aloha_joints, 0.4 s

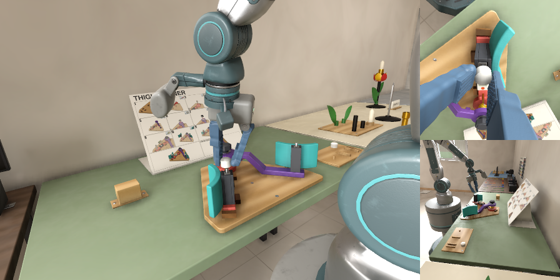R joints -29 -12 143 -14 37 72, 324 124 136, 26 -2 -97, 52 85 12, 22. Torso joints 20. Base. Camera -110 261 321, 93 -24 -29, -27 -96 -7
[-0.511, -0.215, 2.496, -0.236, 0.650, 1.248, 0.24, 0.020, 0.000, 0.000, 0.000]

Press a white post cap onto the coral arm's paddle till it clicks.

[-0.512, -0.196, 2.514, -0.248, 0.615, 1.265, 0.00, 0.020, 0.000, 0.000, 0.000]
